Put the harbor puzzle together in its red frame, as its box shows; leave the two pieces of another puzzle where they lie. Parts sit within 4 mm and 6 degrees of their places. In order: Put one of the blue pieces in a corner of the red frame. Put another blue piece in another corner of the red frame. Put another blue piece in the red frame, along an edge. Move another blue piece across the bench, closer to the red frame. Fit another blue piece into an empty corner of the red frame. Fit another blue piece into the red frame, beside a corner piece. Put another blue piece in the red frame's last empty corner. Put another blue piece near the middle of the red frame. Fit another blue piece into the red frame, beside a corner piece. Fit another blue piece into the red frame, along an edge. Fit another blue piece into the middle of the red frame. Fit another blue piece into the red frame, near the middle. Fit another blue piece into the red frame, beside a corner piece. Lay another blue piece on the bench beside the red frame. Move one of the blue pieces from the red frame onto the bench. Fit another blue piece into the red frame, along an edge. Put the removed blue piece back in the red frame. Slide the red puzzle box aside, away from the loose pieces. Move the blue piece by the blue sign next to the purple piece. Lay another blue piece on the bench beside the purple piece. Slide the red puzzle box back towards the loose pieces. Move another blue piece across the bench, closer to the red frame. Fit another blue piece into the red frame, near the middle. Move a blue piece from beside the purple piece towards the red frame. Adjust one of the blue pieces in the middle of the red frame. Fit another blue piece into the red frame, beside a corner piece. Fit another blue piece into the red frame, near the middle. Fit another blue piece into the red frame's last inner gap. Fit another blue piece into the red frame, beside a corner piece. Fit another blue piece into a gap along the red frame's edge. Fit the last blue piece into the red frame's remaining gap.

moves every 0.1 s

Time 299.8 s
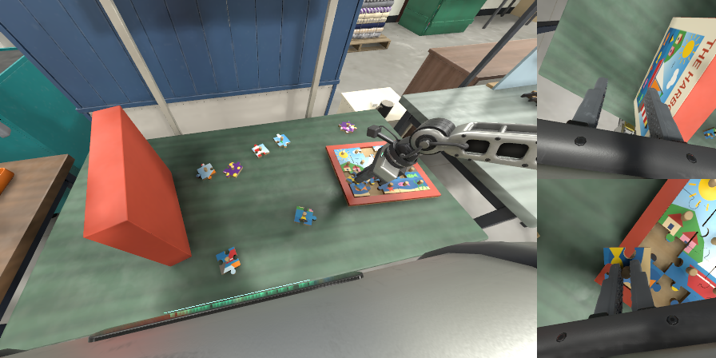C556 R566621329473595514548500588010e620535270 L380555305500600500584500555044e368521237 E489556

R490500488500449500500
R490499489500448500500
R490500487499448500500
R491500487500449500500
R492501487500449500500
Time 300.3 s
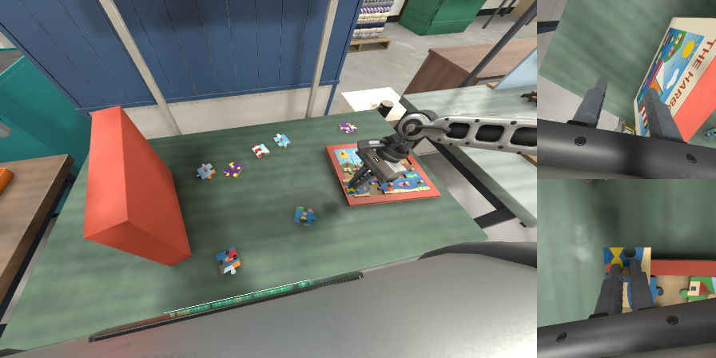C556 R561620322473595487458500591010e617536278 L380555305499600500584500555044e368521237 E489556

R492500487500449500500
R492500487500449500500e487503522
R492500488500449500500e486502522
R492500487499449500500e486501521
R492500487499449500500e486503519
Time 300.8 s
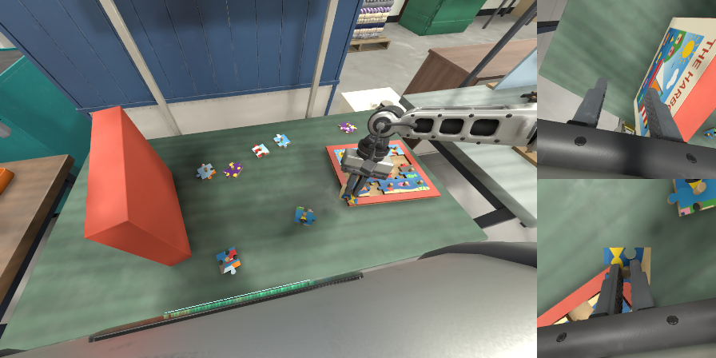C556 R557621315495595469402501520010e611538289 L380556305499600500584500555044e368521237 E489556

R492500487500450500500e486502518
R491500486500450501500e486500517
R491501486500450500500
R490502486499450500500
R490505485499450500500
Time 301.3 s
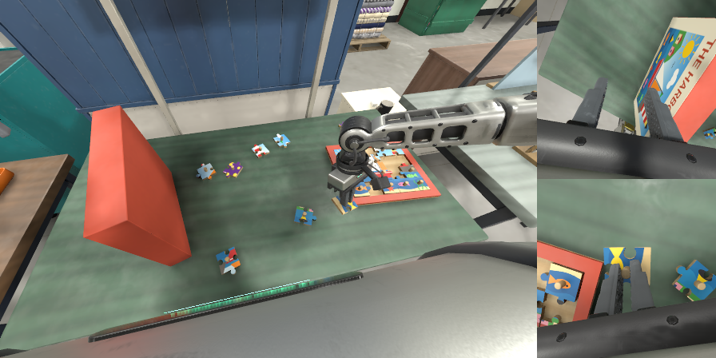C556 R552621308521595477426500433010e603539298 L380555305500600500583500555044e368521237 E489556

R490509484499451500500
R491517487500456501500
R493523491500464501500
R496522495500479500500
R498517498500492500500
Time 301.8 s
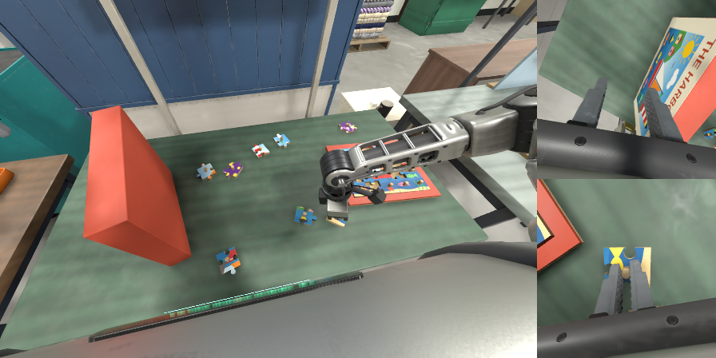C556 R548631303531595493479500402010e595544303 L380555305499600500584500555044e368521237 E489556

R500509500
R501504500
hold
hold
hold
R500504500
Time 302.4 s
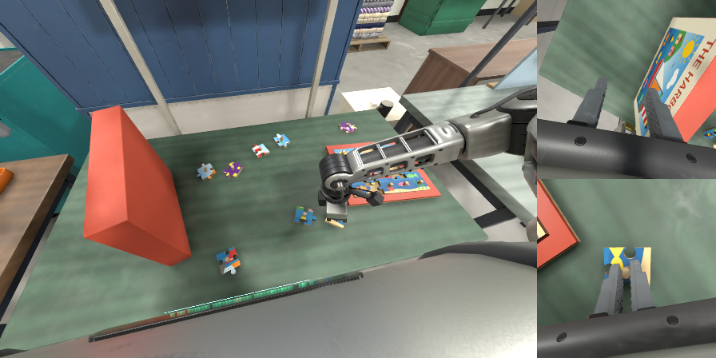C556 R548632303530595493479500402010e595545303 L380555305500600500584500555044e368521237 E489556

R500508500
R500509500
R499507500
R499505500
R500503500
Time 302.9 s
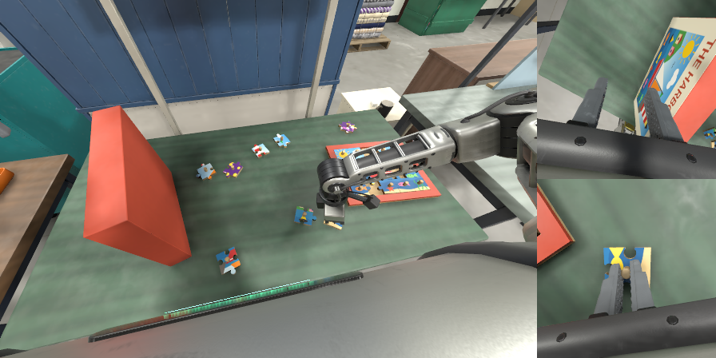C556 R548636303530595493479500402010e594547304 L380555305500600500584500555044e368521237 E489556

hold
hold
R500501500500500500517
hold
hold
hold
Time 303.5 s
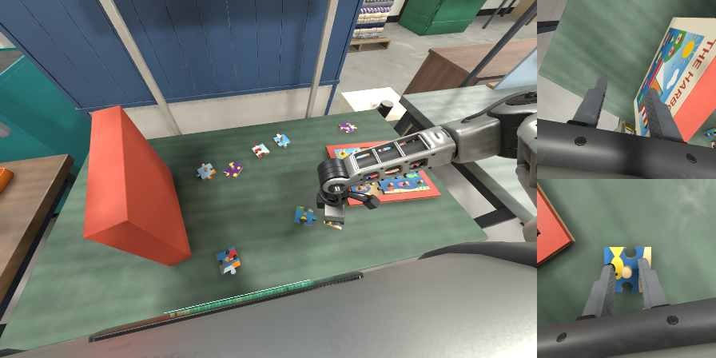C556 R548636303530595493479500402027e594547304 L380555305500600500584500555044e368521237 E489556

R501497500
R501491500
R501482501500503500517
R503472503500507499500
R509468507500512499500
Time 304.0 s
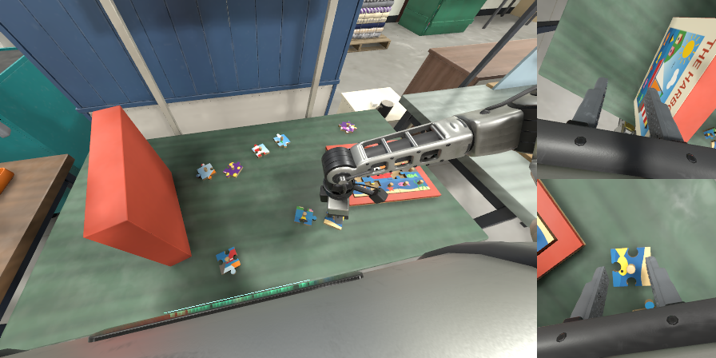C556 R549627304530595491472500404044e596544303 L380555305500600500583500555044e368521237 E489556

R515472512499517499500
R524480520499524499500e518484486
R534486528499532498500e519487483
R540490533498540498500e518491482
R543493536498545498500e513494486
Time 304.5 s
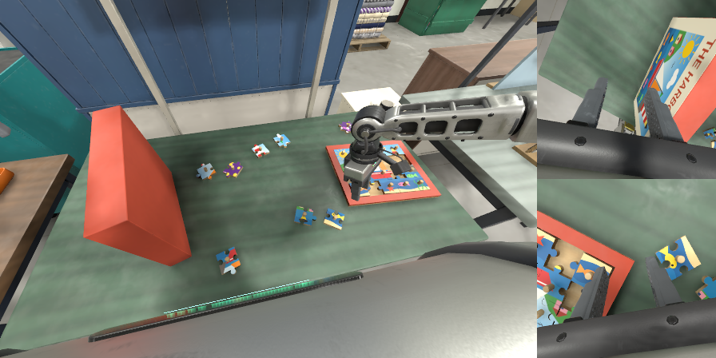C556 R566618317522594473424499434044e606537295 L380555305500600500584500555044e368521237 E489556

R544496537498548498500
R544498538498549498500
R544502537497547499500
R544504538498544499500
R542507536498539499500
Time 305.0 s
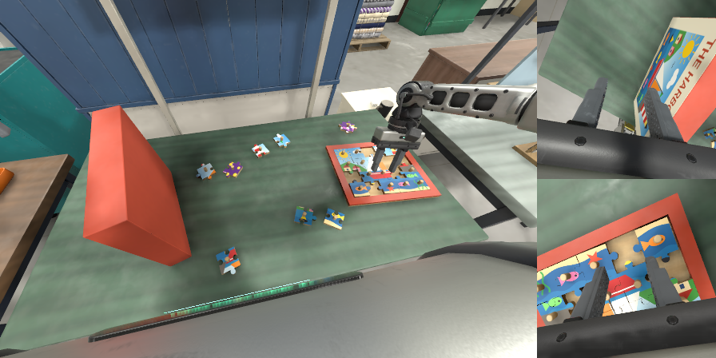C556 R589618337494592461401500514044e607538293 L380555305500600500584500555044e368521237 E489556

R537510532499530500500
R530512526500521500500
R519513516500512499500
R509512508500505499500
R503507503
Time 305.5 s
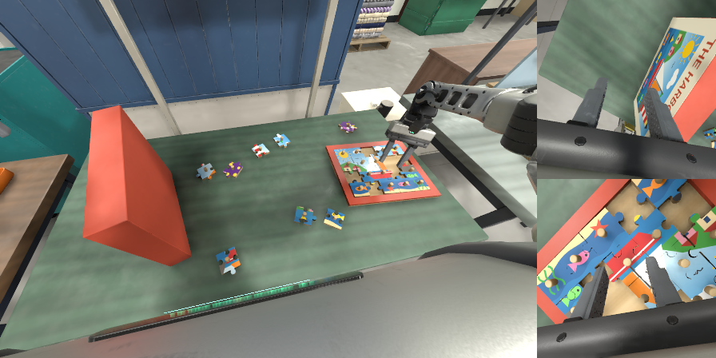C556 R600624346483591463409500542044e598545301 L380555305500600500583500555044e368521237 E489556

hold
hold
R500504499500500500489
R499509498
R498517496
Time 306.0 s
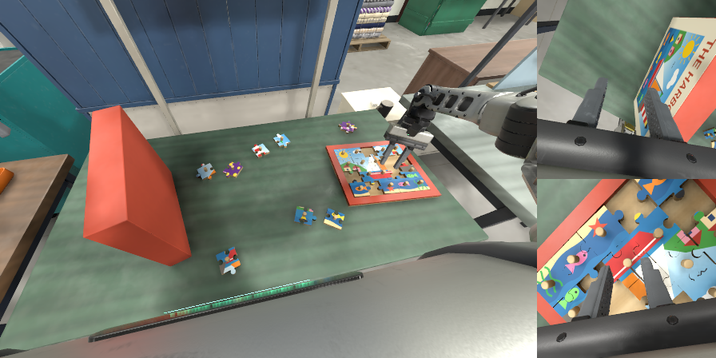C556 R600626346483591463409500542033e597546301 L380555305500600500584500555044e368521237 E489556

R497521495
R498519495
R498512497
R499506498
hold
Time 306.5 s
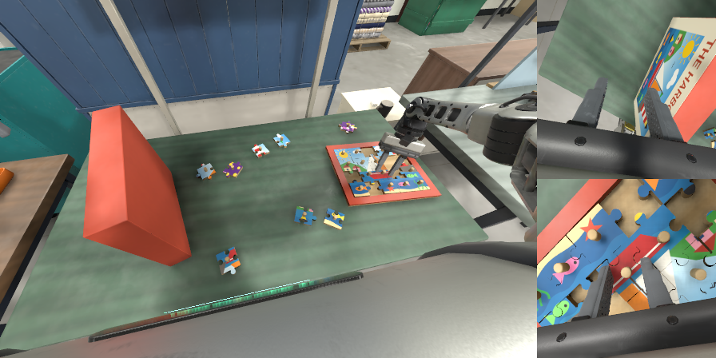C556 R599634344483591463409500542033e595550301 L380555305500600500584500555044e368521237 E489556

hold
R501500501500500499489
hold
R500500500
hold
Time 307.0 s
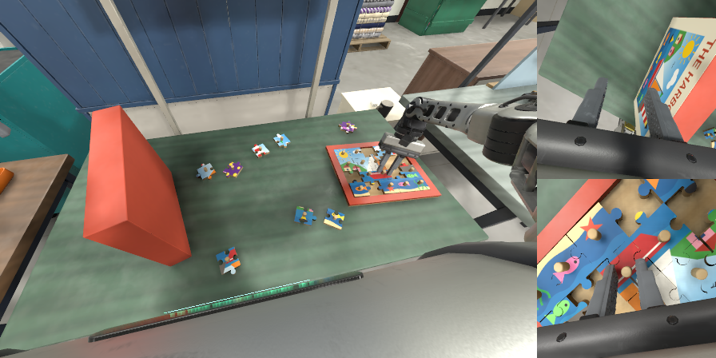C556 R599634344484591463409501542022e595550302 L380555305500600500584500555044e368521237 E489556

hold
hold
R500499500500500500478
hold
R500500500
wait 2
R499500500
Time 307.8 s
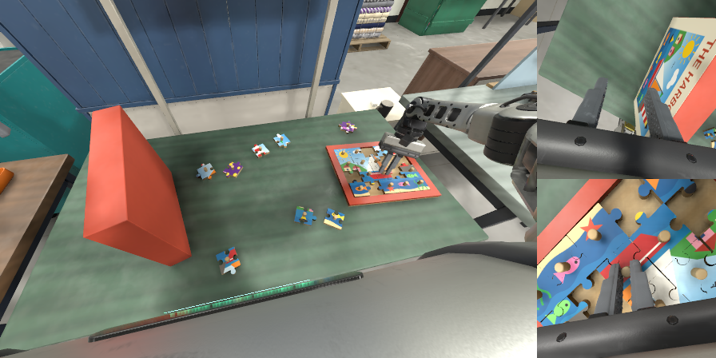C556 R599633344484591463409501542010e596550301 L380555305500600500584500555044e368521237 E489556

R499500499
R499500499
R499500499
R498500499
hold
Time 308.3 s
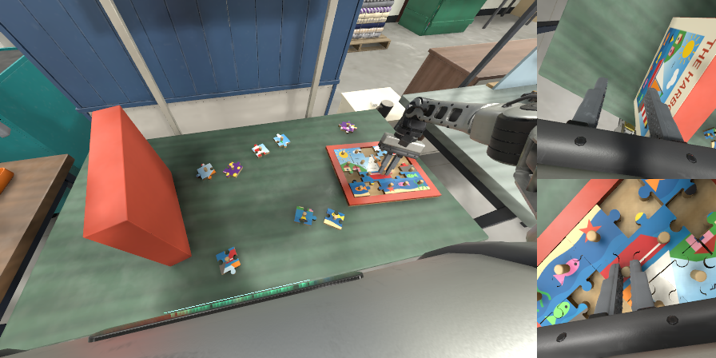C556 R598633344484591463409501542010e596550301 L380555305500600500584500555044e368521237 E489556

hold
hold
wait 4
R500500500500500500517
hold
hold
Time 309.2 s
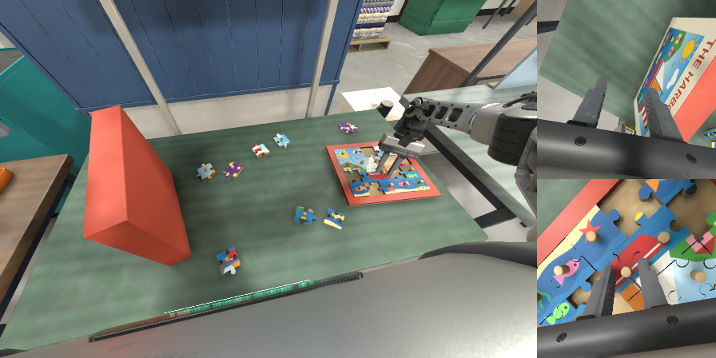C556 R598633343484591463409501542027e596550301 L380555305500600500584500555044e368521237 E489556

hold
R501497500
R501490500
R498482498500501500517
R494474494500502500500
R488473489500504501500e522477484
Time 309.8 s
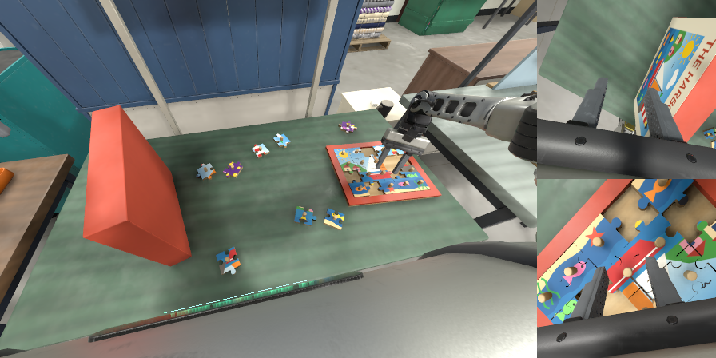C556 R597626342483591463410501543044e601545298 L380555305500600500584500555044e368521237 E489556

R480478483500506501500
R470485476500509500500
R460490468500512500500
R452493462500515501500
R449497459500517501500
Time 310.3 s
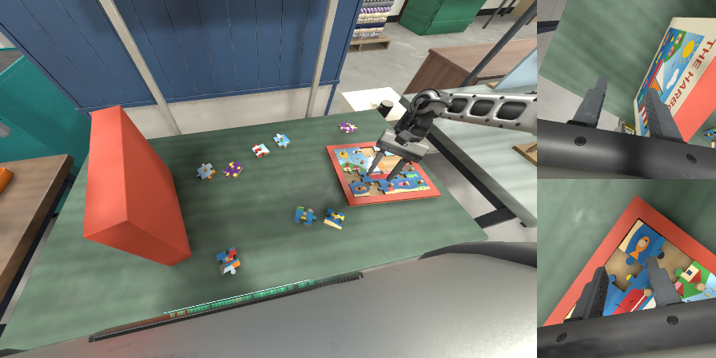C556 R580619328477592468419500559044e613537285 L380555305500600500584500555044e368521237 E489556

R448501458500518501500
R448505457499517501500
R451508460499515501500
R458512466500512501500
R470513476500508501500
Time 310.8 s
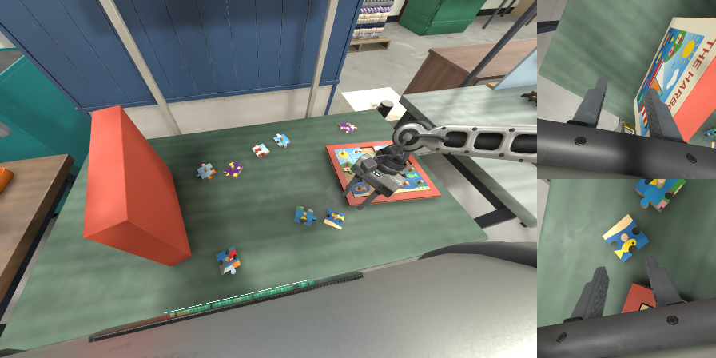C556 R554622308468592476439499579044e618537277 L380555305500600500584500555044e368521237 E489556

R483513486e496503507
R492510494e496502507
R497505499e499500503
R500502499
hold
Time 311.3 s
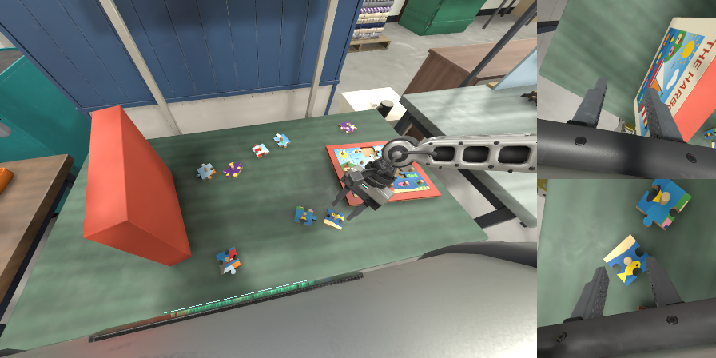C556 R549626304467591476441499581044e616538279 L380555305500600500583500555044e368521237 E489556

hold
R499504500500501500489
R498509499
R496517498
R495521497
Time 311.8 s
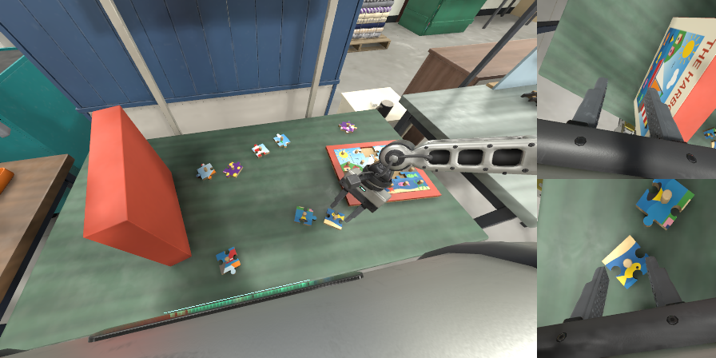C556 R549628304466591477442499581044e615539281 L380555305500600500583500555044e368521237 E489556

R495519497
R497513498500500499479
R499506499
R500501500500500500478
hold
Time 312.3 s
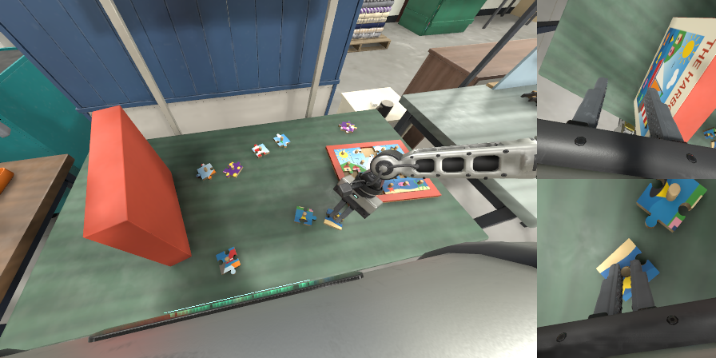C556 R547635302467591476442500581010e613542283 L380555305500600500584500555044e368521237 E489556

R500500500
hold
R500499500
R500493500
R500486501500499500500
R502476502500497500500
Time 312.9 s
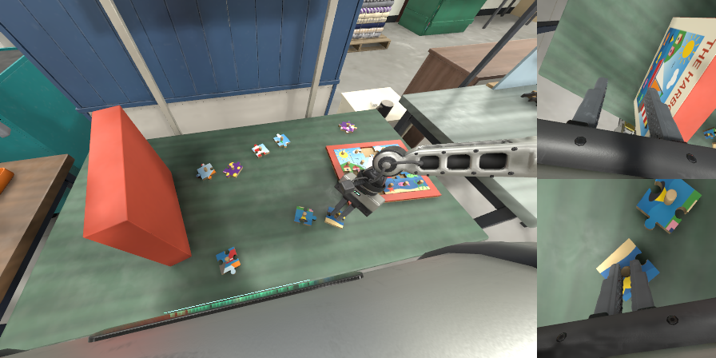C556 R547631303467591476441500581010e614541282 L380555305500600500584500555044e368521237 E489556

R506469504500495500500
R514469509500493500500
R523474515499490500500
R532482522499487500500
R539490526500484500500
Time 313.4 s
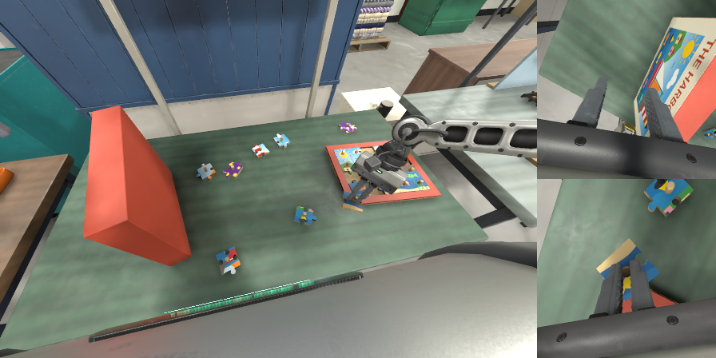C556 R559618310472591470428500569010e617536278 L380555305500600500584500555044e368521237 E489556

R547497531500481500500
R552502534500479500500e492498516
R549507533500481499500e489502519
R542511529501485499500e489504518
R530519519500490499500
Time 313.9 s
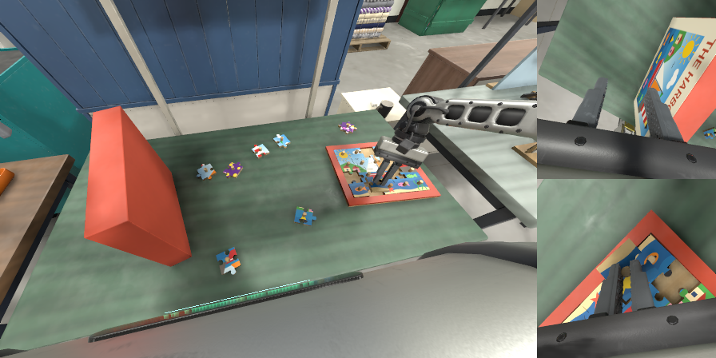C556 R581620325481591463411500545010e613537285 L380556305499600500584500555044e368521237 E489556

R519524513500494500500
R509523506501497500500
R503517502501499499500
R500510500
hold
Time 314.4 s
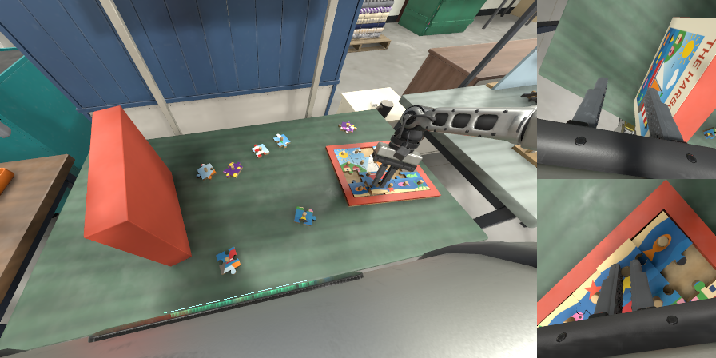C556 R587630329484591463408500540010e609541290 L380556305500600500583500555044e368521237 E489556

R500501500
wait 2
R500501500
R500502501
R500503501
hold
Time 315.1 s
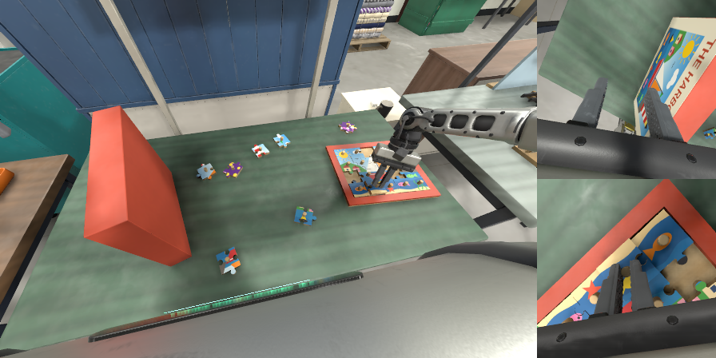C556 R587631329484591463408500540010e609541290 L380556305500600500584500555044e368521237 E489556

R500501500
hold
hold
R500499500500508500500
R499499500500516500500
R500499500500519501500
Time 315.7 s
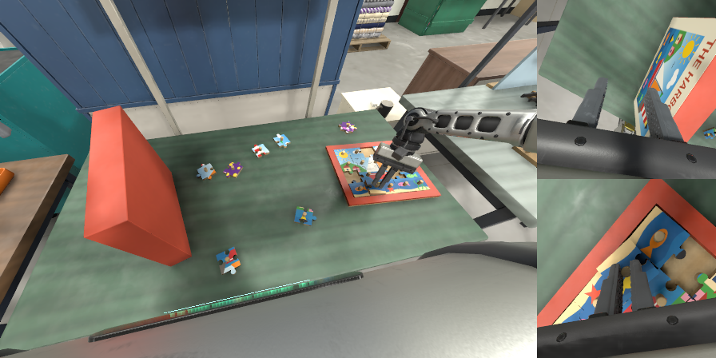C556 R586631329480591465413500550010e610541289 L380556305500600500584500555044e368521237 E489556

R500499500500519500500
R500500501500519500500
R499500502500519500500
R497500504500519500500
R495500505500519500500
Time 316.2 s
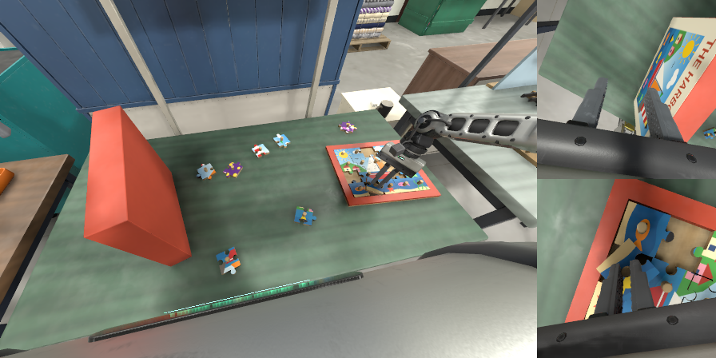C556 R586631330469591474436500577010e613541285 L380555305500600500584500555044e368521237 E489556

R494500506500518500500
R492500506500517500500
R491500506500513500500
R491500505500508500500
R492500502
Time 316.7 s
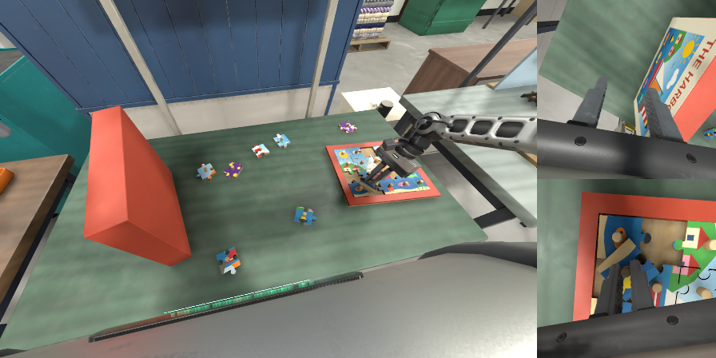C556 R582631333463591483458500591010e614541283 L380556305500600500584500555044e368521237 E489556

R494500500
R497500498
R498500498
R499500498
R500500498
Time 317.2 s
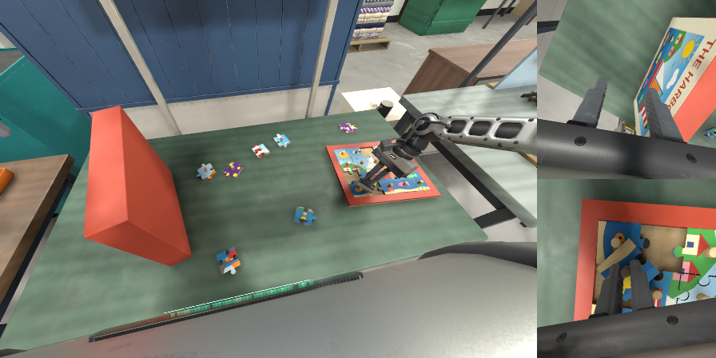C556 R580631332463591483459500591010e614541283 L380556305500600500584500555044e368521237 E489556

hold
hold
R502499502
R505499504
R507499502500498500500
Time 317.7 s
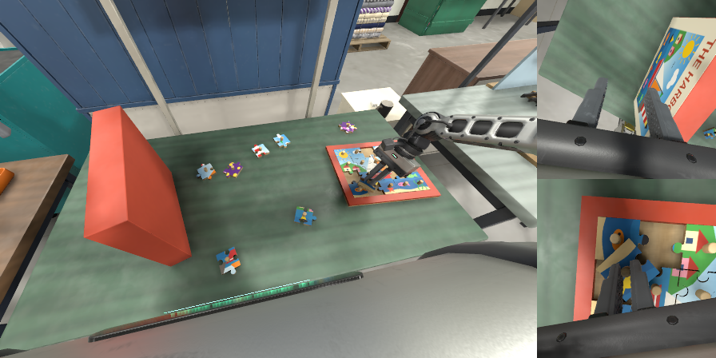C556 R581630333463591483458500591010e614541283 L380556305500600500584500555044e368521237 E489556

R509500497500495500500
R510500494500490500500
R510499493500485500500
R507499494500482500500e497498506
R505499495500481500500
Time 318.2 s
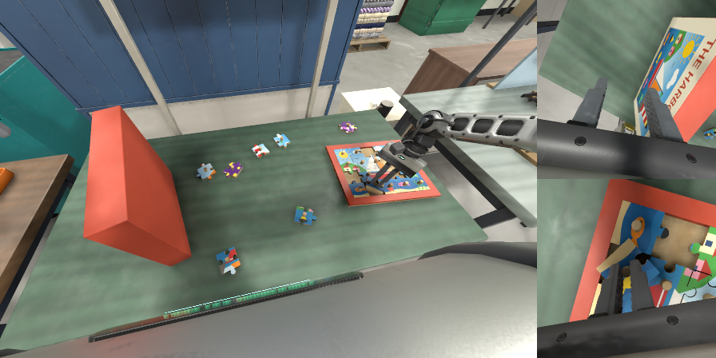C556 R585630330467591476441500580010e613540284 L380555305499600500583500555044e368521237 E489556

R502499496500481500500
R501500497500481500500
R500500498500481500500
R500500499500481500500
R500500500500481500500
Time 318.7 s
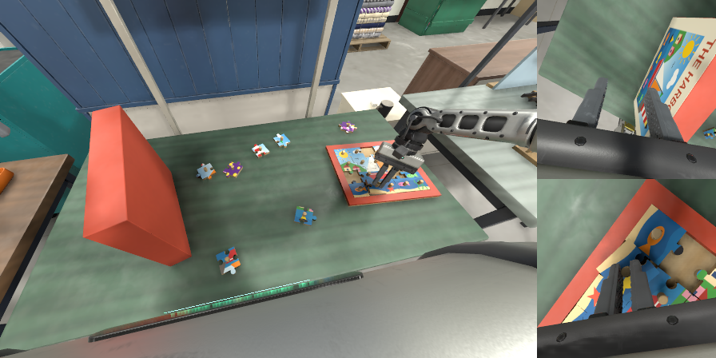C556 R586630329479591465414500552010e611541288 L380555305500600500584500555044e368521237 E489556

R501501500500483500500
R500502500500489500500
R500503500
hold
R500501500
